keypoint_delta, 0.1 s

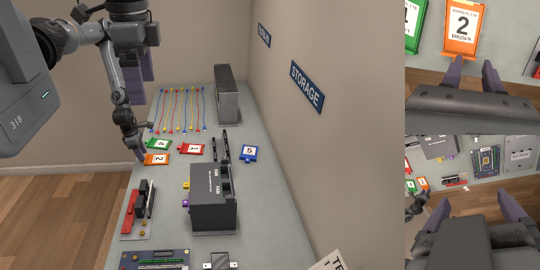R -126 209 467, 0 100 0, 2 0 -100, 94. L -306 742 910, 20 98 0, 2 0 -100, 40. Base. Camera 806, -2 58 82, 100 4 0

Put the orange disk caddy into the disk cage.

R500500500500500499500500499 L482513526502500500502500500 B500500500
